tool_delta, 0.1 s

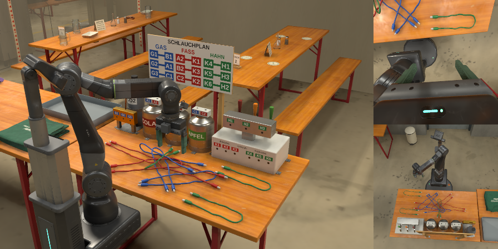R -64 771 1408, 1 100 0, 85 -1 -53, 100. Base. Camera 1099, 0 43 90, 100 1 0

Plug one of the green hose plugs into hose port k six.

R555460498500502499500 B500500500
